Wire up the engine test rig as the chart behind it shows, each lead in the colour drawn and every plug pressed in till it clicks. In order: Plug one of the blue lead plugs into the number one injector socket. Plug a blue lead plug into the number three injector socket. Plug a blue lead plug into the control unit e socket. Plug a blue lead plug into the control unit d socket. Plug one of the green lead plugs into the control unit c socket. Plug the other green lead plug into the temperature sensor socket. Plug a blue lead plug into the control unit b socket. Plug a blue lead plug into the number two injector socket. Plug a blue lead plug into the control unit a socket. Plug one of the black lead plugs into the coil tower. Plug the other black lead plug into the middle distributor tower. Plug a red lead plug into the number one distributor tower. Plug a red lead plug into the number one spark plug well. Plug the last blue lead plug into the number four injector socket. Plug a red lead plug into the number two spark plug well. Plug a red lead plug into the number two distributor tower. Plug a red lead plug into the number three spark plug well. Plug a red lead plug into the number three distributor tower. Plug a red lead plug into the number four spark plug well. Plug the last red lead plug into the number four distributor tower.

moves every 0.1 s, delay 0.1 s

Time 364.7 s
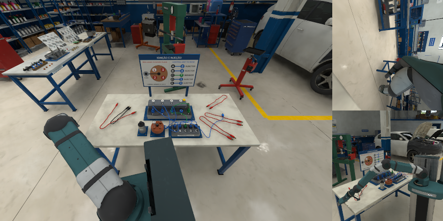C545 R320687399499574567400500498013t515527624i515567625m506543574e402590322 E397545

hold
hold
R524500515501504500500
R548500530501508500500
R562500539502510500500
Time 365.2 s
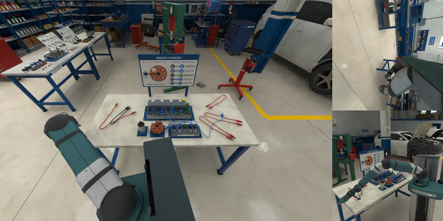C545 R327687403501574567400500502013t515527624i515567625m506543574e403589323 E397545

R561500539502510500500
R561501539502510499500
R562500540502510499500
R563500540502510499500
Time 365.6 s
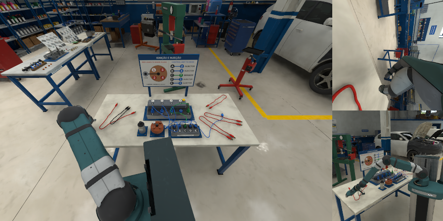C545 R354687420512572568401500517013t515527624i515567625m506543574e415584332 E397545

R563500540502511500500
R563500539502511500500
R562500539502510499500
R562500539501510499500
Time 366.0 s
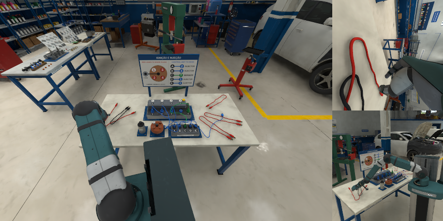C545 R380687435522570568405500531013t515527624i515567625m506543574e426584339 E397545

R560500538501510499500
R552499533502509499500
R542500526502507499500
R531500519501505499500
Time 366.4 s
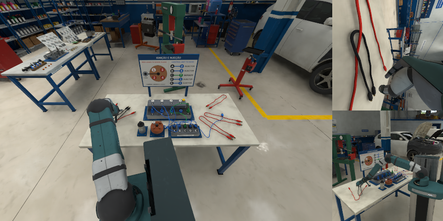C545 R401687449531569566410500543013t515527624i515567625m506543574e435587345 E397545

R522500514501504500500
R513500508
R505500503
hold
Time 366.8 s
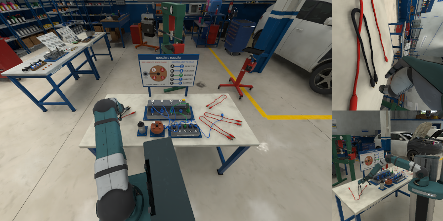C545 R407687452533568565411499546013t515527624i515567625m506543574e437588346 E397545

hold
R506510512499501500500
R511521523499503500500
R511526523499503500500
R506522515
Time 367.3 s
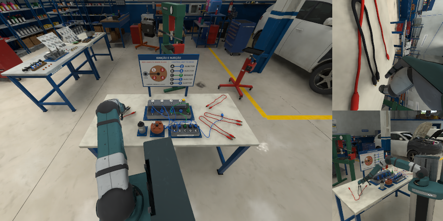C545 R410692458535569563412500548013t515527624i515567625m506543574e439598349 E397545

R503517507500501500500
R502514503
R501511502
R500509501
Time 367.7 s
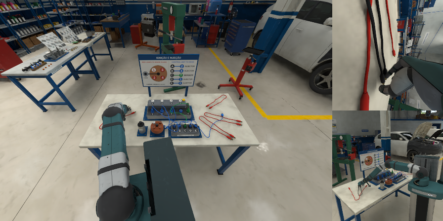C545 R411699461536569563413500549013t515527624i515567625m506543574e439605350 E397545

R500506500
hold
hold
Rt501500500
